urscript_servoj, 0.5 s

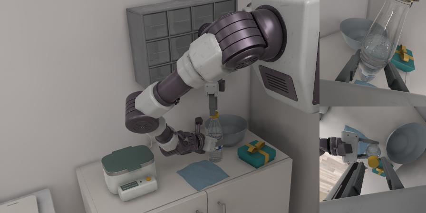R joints 89 1 -109 83 -71 1 122, 491 22 1019, 0 0 -100, 77 -64 0, 44. L joints 49 31 -115 76 23 11 58, 495 9 887, 37 -84 -40, -91 -41 0, 56. Torso joints 914. Camera -528 642 1607, 85 -33 -42, -40 -91 -10
servoj([1.5451, 0.0111, -1.8962, 1.4425, -1.2410, 0.0116, 2.1309]) # right
rq_move(146) # right
servoj([0.8470, 0.5484, -2.0047, 1.3274, 0.3929, 0.1994, 1.0087]) # left
rq_move(117) # left
set_torso([0.914])

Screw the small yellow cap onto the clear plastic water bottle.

servoj([1.6520, -0.1071, -1.9050, 1.4757, -1.2342, 0.1093, 2.2810]) # right
servoj([0.8706, 0.5703, -1.9866, 1.3651, 0.3839, 0.1495, 1.0325]) # left
rq_move(127) # left
set_torso([0.915])
